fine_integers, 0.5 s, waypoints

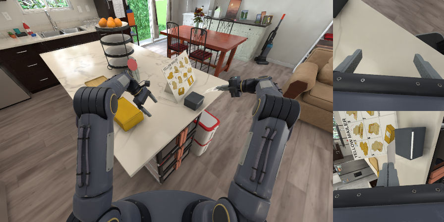R 693 -333 228, 56 66 -50, -32 -38 -87, 0. L 583 84 166, -11 -56 -82, -97 24 -3, 110. Base. Head 0 46. Camera 55 -1 682, 70 0 -72, 0 -100 0
69300,-33298,22812,-19897,7324,-4250,18,58309,8396,16624,16128,-20759,5473,10977,0,0,0,-10,7995

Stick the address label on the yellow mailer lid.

72617,-21985,24864,-18780,10728,-6156,35,58311,8451,16616,16124,-20758,5482,10977,-5,-7,-4,-21,7997
